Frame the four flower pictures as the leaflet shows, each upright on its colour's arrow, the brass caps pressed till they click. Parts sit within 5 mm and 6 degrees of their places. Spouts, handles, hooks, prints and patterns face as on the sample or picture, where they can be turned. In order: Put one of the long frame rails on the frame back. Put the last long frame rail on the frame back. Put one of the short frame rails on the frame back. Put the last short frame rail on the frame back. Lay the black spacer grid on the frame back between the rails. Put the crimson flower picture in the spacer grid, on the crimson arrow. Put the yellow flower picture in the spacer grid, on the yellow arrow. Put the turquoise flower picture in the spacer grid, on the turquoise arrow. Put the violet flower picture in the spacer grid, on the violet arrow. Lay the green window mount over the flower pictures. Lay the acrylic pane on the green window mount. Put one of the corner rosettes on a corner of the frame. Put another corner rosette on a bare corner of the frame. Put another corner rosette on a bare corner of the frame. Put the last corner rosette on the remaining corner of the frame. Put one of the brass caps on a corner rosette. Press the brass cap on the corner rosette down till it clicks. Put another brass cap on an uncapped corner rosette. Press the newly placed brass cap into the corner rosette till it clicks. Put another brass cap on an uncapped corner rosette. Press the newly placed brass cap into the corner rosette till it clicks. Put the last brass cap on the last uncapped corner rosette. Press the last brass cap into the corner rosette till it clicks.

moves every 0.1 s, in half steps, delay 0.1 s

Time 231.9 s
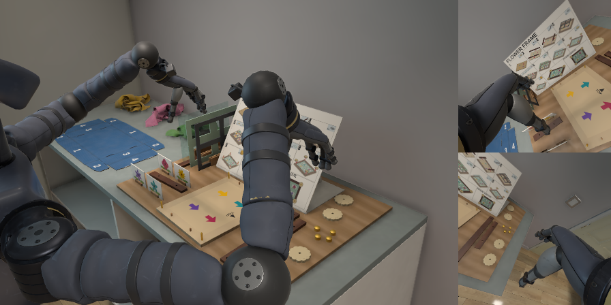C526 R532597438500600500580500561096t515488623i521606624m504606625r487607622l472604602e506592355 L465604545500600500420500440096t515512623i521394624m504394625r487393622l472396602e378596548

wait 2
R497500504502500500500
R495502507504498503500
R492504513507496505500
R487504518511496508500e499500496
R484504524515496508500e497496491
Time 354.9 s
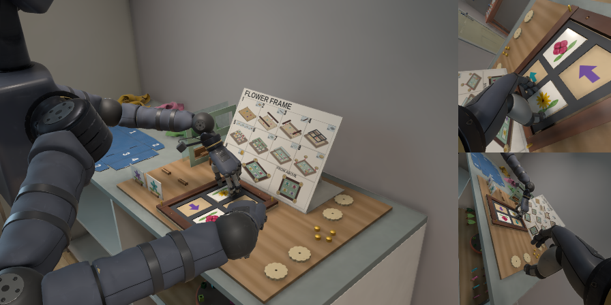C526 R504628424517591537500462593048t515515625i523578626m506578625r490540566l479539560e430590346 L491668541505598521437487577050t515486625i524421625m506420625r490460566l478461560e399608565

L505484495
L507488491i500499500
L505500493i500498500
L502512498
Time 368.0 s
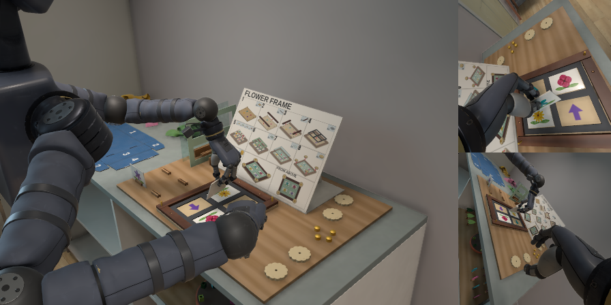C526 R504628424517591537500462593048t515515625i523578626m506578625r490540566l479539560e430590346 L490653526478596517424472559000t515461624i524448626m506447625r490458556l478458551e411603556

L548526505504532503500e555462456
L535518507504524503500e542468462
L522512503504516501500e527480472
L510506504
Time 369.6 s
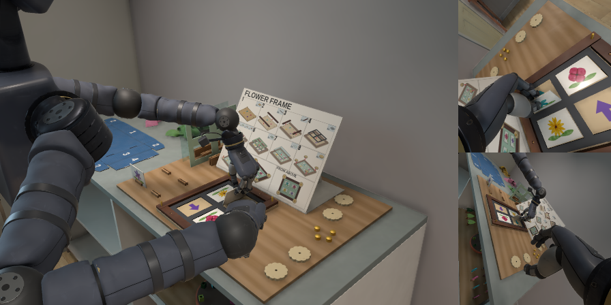C526 R504628424517591537500462593048t515515625i523578626m506578625r490540566l479539560e430591346 L501661526482595526437468571000t515461624i524448625m506447625r490457556l478458551e420595549

L502502498t500497499i499502499m500501499
L502502498498500500500t500501500i500499500m500499500
L503500496494500497500t500502500i500498500m500498500
L503500496494500497500t500501500i501500500m500499500
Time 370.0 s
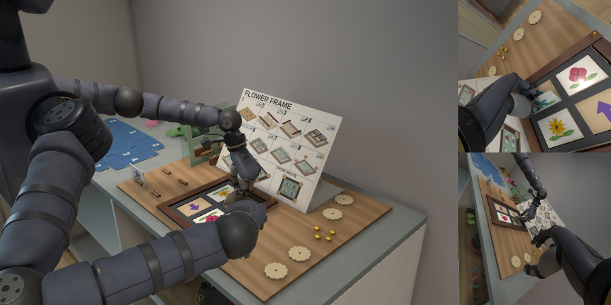C526 R504628424517591537500462593048t515515625i523578626m506578625r490540566l479539560e430591346 L501661526482595525436469571002t515463624i524447625m506445625r490457556l478458551e421595548

L503500496496500497500t500501500i500499500m500498500
L503502496495500495500t500504500i500496500m500496500
L500504498493502495500t500510500i500486500m500490500r500502503l500501504
L500508500489502492500t500503500i500494500m500496500r500501503l500501503
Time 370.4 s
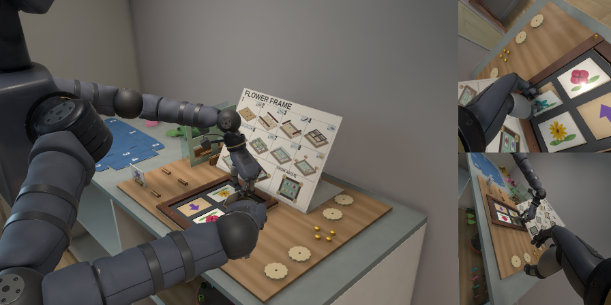C526 R504628424517591537500462593048t515515625i523578626m506578625r490540566l479539560e430591346 L502662525485597520436475573016t515469624i524438625m506438625r490458558l478459553e420596549

L500510502487504492500t500508500i500490500m500491500r500502506l501502505e488506512
L500510502487504492500t500503500i500496500m500496500r500501504l500500503e490504513
L500510502489504492500t500509500i500491500m500491500l500500503
L500512502487504494500t500503500i500497500m500497500r500500502l500500502
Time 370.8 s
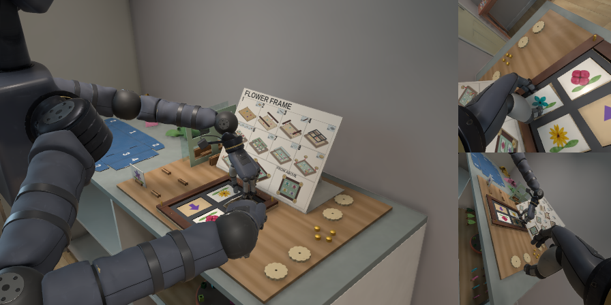C526 R504628424517591537500462593048t515515625i523578626m506578625r490540566l479539560e430590346 L502664525491599513437484576028t515474624i524432626m506432625r490459562l478460556e418598551

L497510504487502492500t500507500i499494500m500493500r500500502
L495508505487502492500t500504500i500497500m500497500r500500502l500500501e484512514
L493508507489500490500t500507500i500494500m500494500r500500502l501500501e481510519
L493508509489500490500t500504500i500497500m500497500
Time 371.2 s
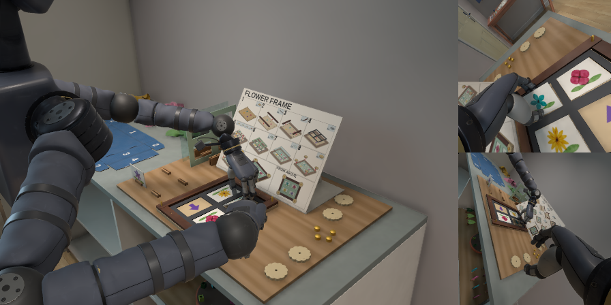C526 R504628424517591537500462593048t515515625i523578626m506578625r490540566l479539560e430590346 L502666525497600504437495578040t515481624i524425626m506425625r490459565l478460558e414601554

L493510507487500490500t500505500i500495500m500495500
L495508507487500492500l500501501
L497506504491500493500t500505500i500495500m500495500
L500504500493500493500
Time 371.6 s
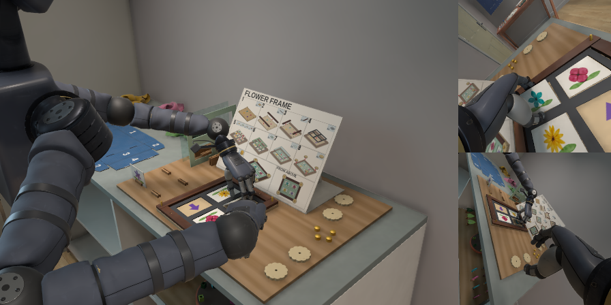C526 R504628424517591537500462593048t515515625i523578626m506578625r490540566l479539560e430590346 L501668526504600495437506578053t514487624i524419626m506419625r490459566l479461559e410605556

L503504494t500505500i500496500m500496500
L505502491i500497500
L510498489
L510500489
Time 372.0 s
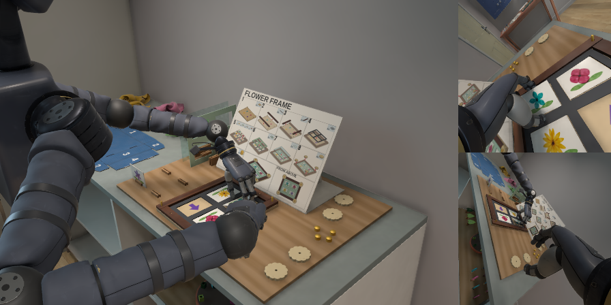C526 R504628424517591537500462593048t515515625i523578626m506578625r490540566l479539560e430590346 L502668525505600494438508578059t514491624i524416626m506416625r490459566l479461559e411606555

hold
hold
hold
hold
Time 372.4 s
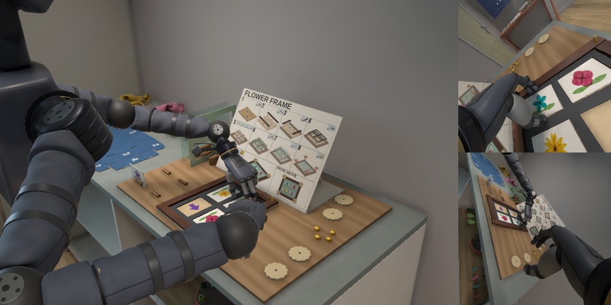C526 R504628424517591537500462593048t515515625i523578626m506578625r490540566l479539560e430590346 L503668524505600494438508578060t514491624i524416626m506416625r490459566l479461559e411605554

L500500502
L497500504
hold
L497502504
L498502502
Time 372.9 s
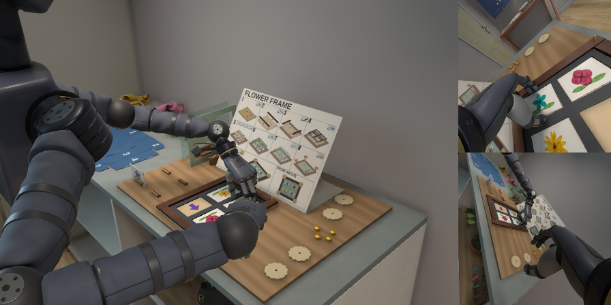C526 R504628424517591537500462593048t515515625i523578626m506578625r490540566l479539560e430590346 L503668524505600494438508578060t514491624i524416626m506416625r490459566l479461559e411606554

hold
L500502500
L500504498
L503506496
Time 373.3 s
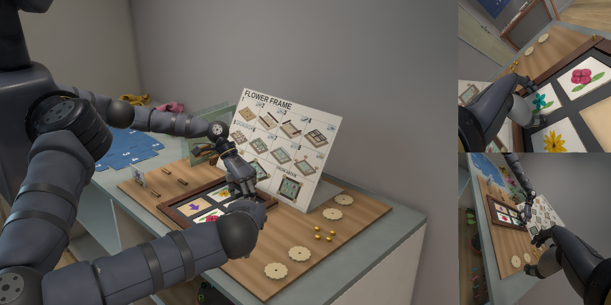C526 R504628424517591537500462593048t515515625i523578626m506578625r490540566l479539560e430590346 L503669525505600494438508578060t515491624i524416626m506416625r490459566l479461559e411606554

L503508494
L505508495t501498501
L505508495
Lt501495501
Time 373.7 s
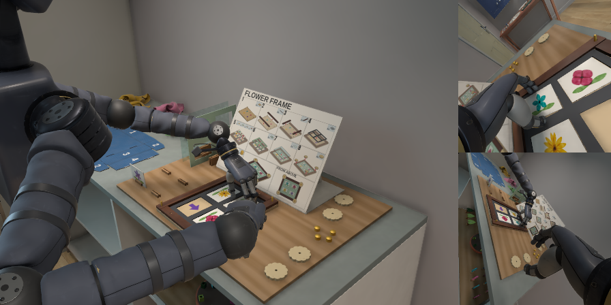C526 R504628424517591537500462593048t515515625i523578626m506578625r490540566l479539560e430590346 L503669524505600494437507578064t515495624i524416626m506416625r490459566l479461559e412605553

L501508496t501493500
L500508498t501492500
Lt501491500
Lt501490500
hold
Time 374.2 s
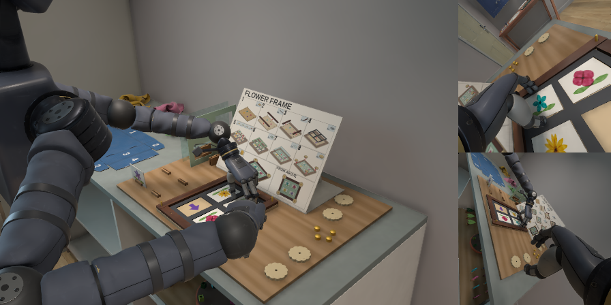C526 R504628424517591537500462593048t515515625i523578626m506578625r490540566l479539560e430590346 L504669523504600495437507578061t515492624i524416626m506416625r490459566l479461559e412605552

L502506498502500498500t501491500
L506504501508500499500
L512498502518500499500
L517492505529500498500t499500500
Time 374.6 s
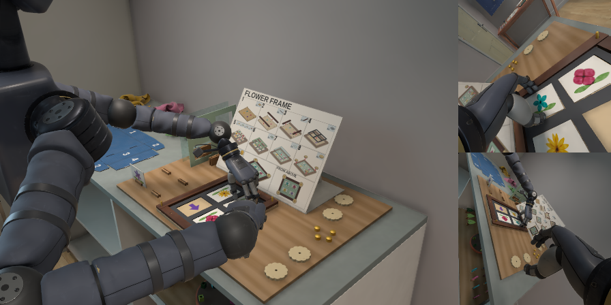C526 R504628424517591537500462593048t515515625i523578626m506578625r490540566l479539560e430590346 L505669524504600502437501578054t516485624i524417626m506416625r490459566l479461559e414604552

L519488507531500497500t499505500
L519492509527500498500
L515500508516500500500i500498500
L511506510t500502500
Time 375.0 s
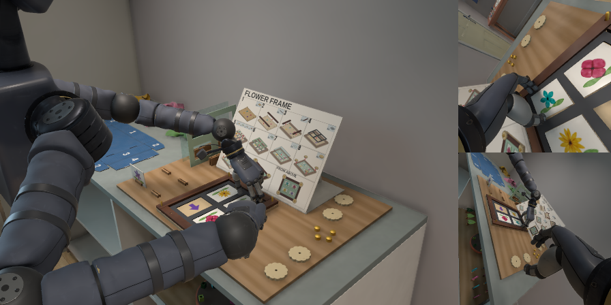C526 R504628424517591537500462593048t515515625i523578626m506578625r490540566l479539560e430590346 L509667526505598520438487577058t515490624i524417626m506416625r490459566l479461559e418599550

L505508509
L501508506
L497508508i499497499
L494508511
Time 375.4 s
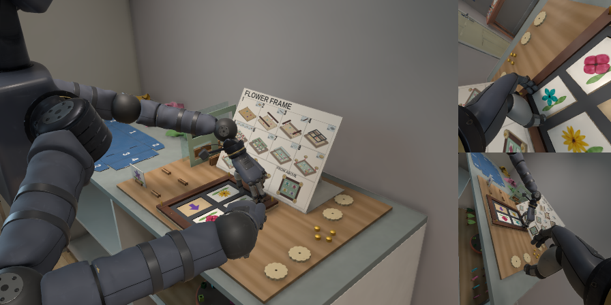C526 R504628423517591537500462593048t515515625i523578626m506578625r490540566l479539560e430590346 L509668528506598520438488577060t515491624i524415625m506416625r490459566l479461559e418599549

L494508511i499498500
L494506511
L495506509502500500500
Li500502501
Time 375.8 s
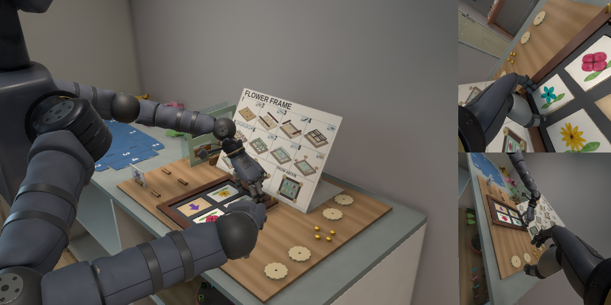C526 R504628424517591537500462593048t515515625i523578626m506578625r490540566l479539560e430590346 L508668529506598520438488577062t515491624i523412625m506416625r490459566l479461559e417600551

L497508506i500503501
Li500504500
hold
Li500505500
Li500506500
L499506504i500506501
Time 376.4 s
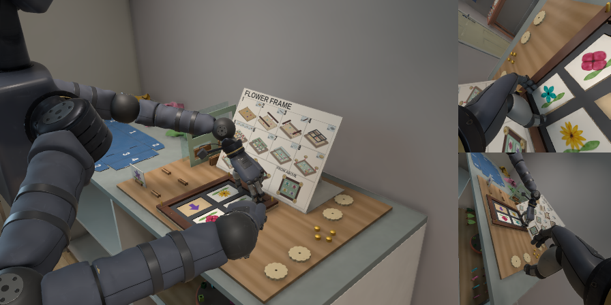C526 R504628424517591537500462593048t515515625i523578626m506578625r490540566l479539560e430590346 L508668529506598520438488577061t515491624i523413625m506416625r490459566l479461559e417600551

L500506502
L502506500i500505500
L504506499i500504500
L504506499
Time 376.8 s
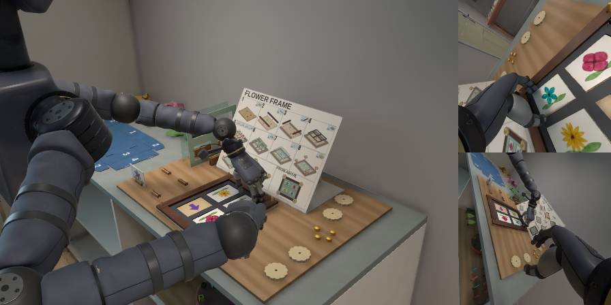C526 R504628424517591537500462593048t515515625i523578626m506578625r490540566l479539560e430590346 L509668528506598520438488577059t515491624i524418625m506416625r490459566l479461559e417600550

L504504501
Li500499500
L497504504
L495504507i500498500
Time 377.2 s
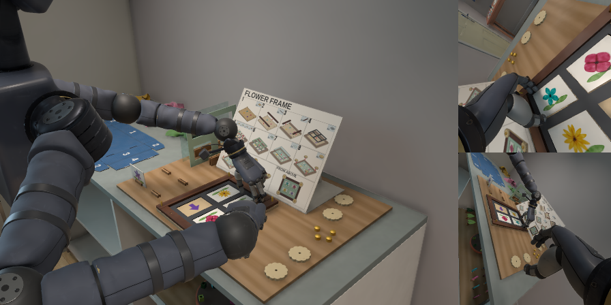C526 R504628424517591537500462593048t515515625i523578626m506578625r490540566l479539560e430590346 L509668528506598520438488577058t515491624i524419625m506416625r490459566l479461559e418599549

L495504507i500497500
L495504507
L495504507i500499500
hold
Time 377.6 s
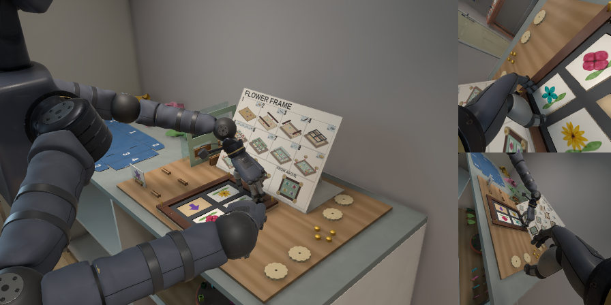C526 R504628424517591537500462593048t515515625i523578626m506578625r490540566l479539560e430590346 L509668529506598520438488577060t515491624i524415625m506416625r490459566l479461559e417600551

L497504506
hold
Li500502500
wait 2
L497504504
Li499503500
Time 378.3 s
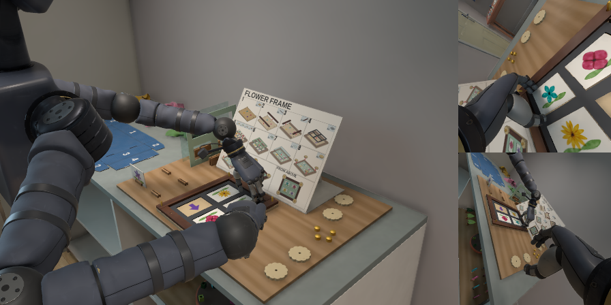C526 R504628424517591537500462593048t515515625i523578626m506578625r490540566l479539560e430590346 L509668529506598520438488577060t515491624i524415625m506416625r490459566l479461559e417600551

L495502505
L495500505
Li500502501
L500498502i501500500
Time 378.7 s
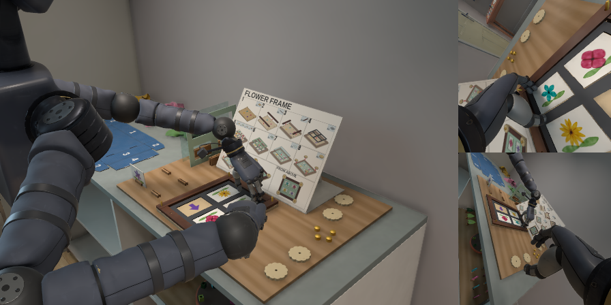C526 R504628424517591537500462593048t515515625i523578626m506578625r490540566l479539560e430590346 L508668530506598521438487577059t515491624i523417626m506416625r490459566l479461559e416600552

L500498500i501499500
hold
Li500499500
hold
L500498500
L498488500e500488510
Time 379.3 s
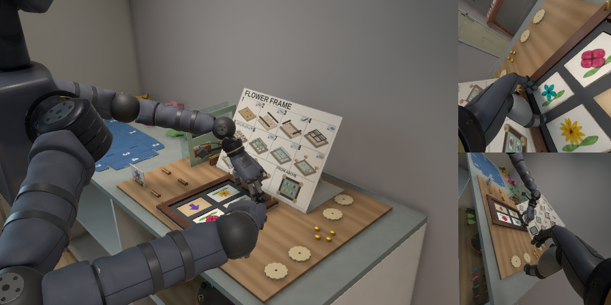C526 R504628424517591537500462593048t515515625i523578626m506578625r490540566l479539560e430590346 L508668530506598521438487577060t515491624i524416625m506416625r490459566l479461559e416599552

L496476501500498500500t500496500i500504500m500504500
L476472512498490500500t500488500i500512500m500512500
L450476521496480499500t500488500i500512500m500512500
L428482531494470499500t500489500i500512500m500512500
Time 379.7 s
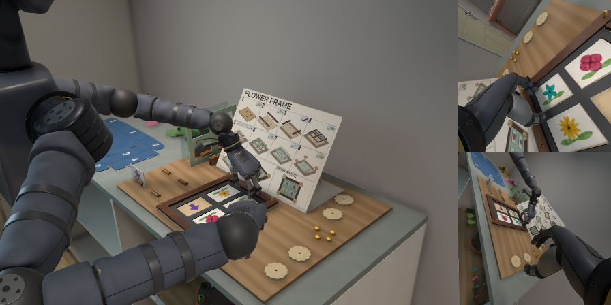C526 R504628424517591537500462593048t515515625i523578626m506578625r490540566l479539560e430590346 L501662533504598520430489571037t515480624i524428626m506428625r490459566l479461559e411597561

L418486536494466499500t500490500i500506500m500510500
L413490537494464501500t500492500i500506500m500505500
L414490533492464501500t500497500i500504500m500503500
L416490532492464499500i500502500e415496552
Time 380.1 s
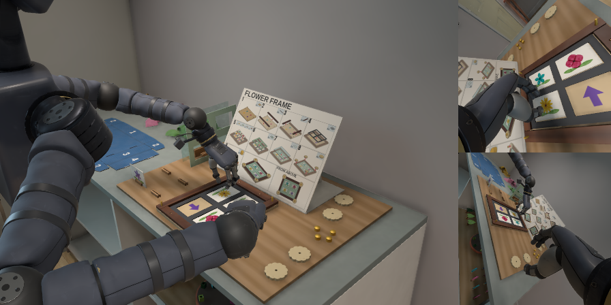C526 R504628424517591537500462593048t515515625i523578626m506578625r490540566l479539560e430590346 L485660540500599516416491553022t515472625i524435626m506435625r490459566l479461559e393597576

L418490534494462499500t500495498i499503499m500504499r500500499l500500499
L420490534494462499500t500498500i500502500m500501500r500501500l501500500
L420490532494464497500t500495499i500503499m500502499r500500499l501500499
L424492531494464497500t501492498i500505499m500503499r500500497l501500497
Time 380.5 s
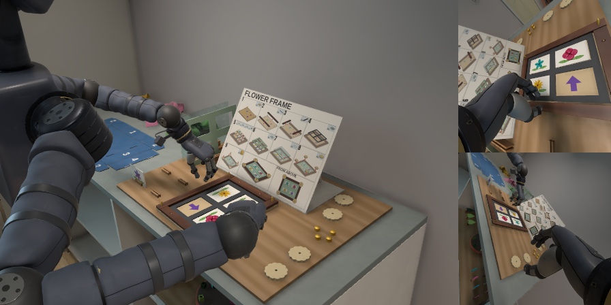C526 R504628424517591537500462593048t515515625i523578626m506578625r490540566l479539560e430591346 L465658548499599511403496525015t515468624i524438625m506438624r490460565l479461559e374597584

L427492529494464497500t500502500i500499500m500499500r500500501l500500501
L431492528494464497500m500498501
L431492528496464497500l500500502
L433492528496464497500m500499501
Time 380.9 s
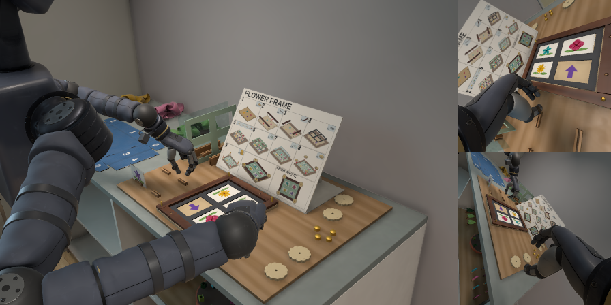C526 R504628424517591537500462593048t515515625i523578626m506578625r490540566l479539560e430591346 L452656553499600508400499502018t515470624i524437625m506437625r490460566l479461560e357598586

L433494528496464497500e429492501
L431494526497464495500e431488500
L431494526497464495500
L431496526497464495500
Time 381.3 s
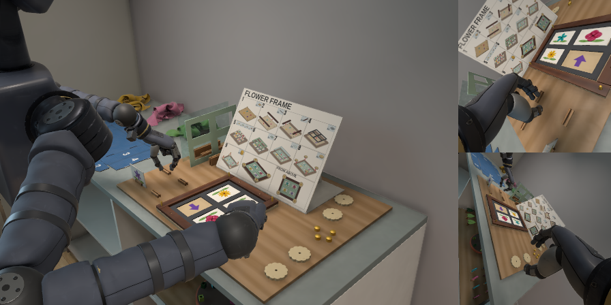C526 R504628424517591537500462593048t515515625i523578626m506578625r490540566l479539560e430591346 L436654559501600505404502472019t515470624i524437625m506436625r490460566l479461560e341596586

L434496524497464495500
L434498524499464496500
L434498524499464496500
L434498522499466496500
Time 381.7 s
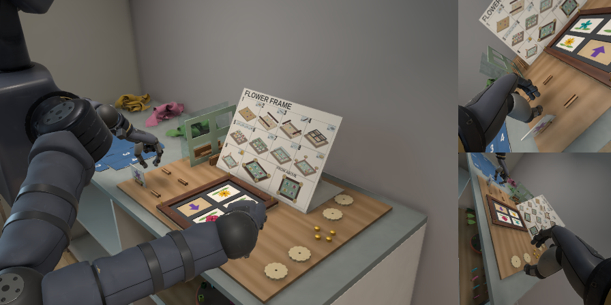C526 R504628424517591537500462593048t515515625i523578626m506578625r490540566l479539560e430591346 L424654564503600504413505451019t515470624i524437625m506436625r490460566l479461560e327593583

L440498521501468496500
L455498515501476496500
L472498510500486498500
L487500504500494500500
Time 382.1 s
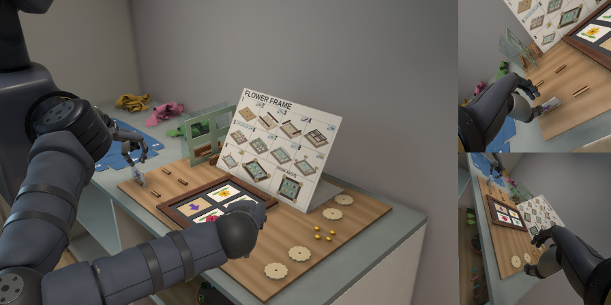C526 R504628424517591537500462593048t515515625i523578626m506578625r490540566l479539560e430591346 L413653568506600505424507435019t515470624i524437625m506436625r490460566l479461560e319589581

L498500502
hold
hold
L502514500498498502500
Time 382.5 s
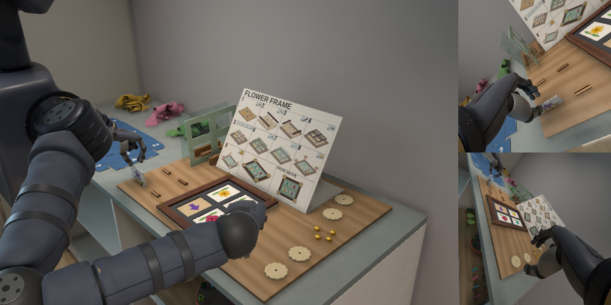C526 R504628424517591537500462593048t515515625i523578626m506578625r490540566l479539560e430591346 L413653568505600505424507435019t515470624i524437625m506436625r490460566l479461560e319589581

L502528502497498504500
L502530502
L500526500
L500524500
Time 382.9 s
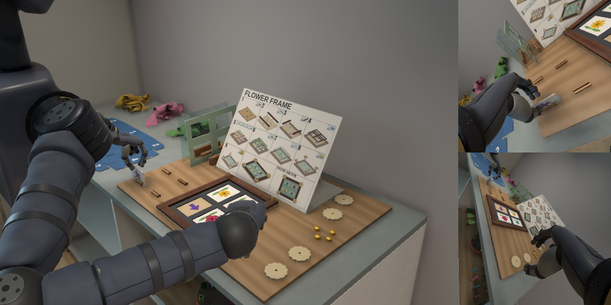C526 R504628424517591537500462593048t515515625i523578626m506578625r490540566l479539560e430591346 L414659568504600503424505435019t515470624i524437625m506436625r490460566l479461560e320592581

L500522500
L500516500
L500510500
L500504500
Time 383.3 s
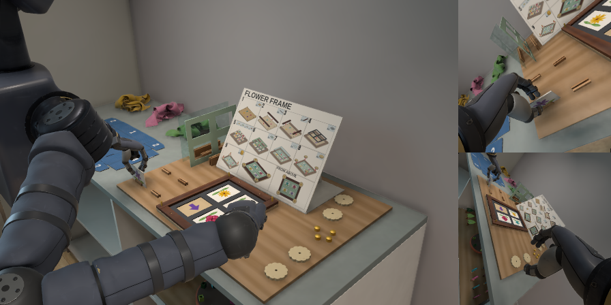C526 R504628424517591537500462593048t515515625i523578626m506578625r490540566l479539560e430591346 L414663568504600503424505435019t515470624i524437625m506436625r490460566l479461560e321594580

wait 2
Lt500496501i500504501m500505500
L500500500
Lt500495500i500506500m500506500
Lt500494500i500507500m500506500
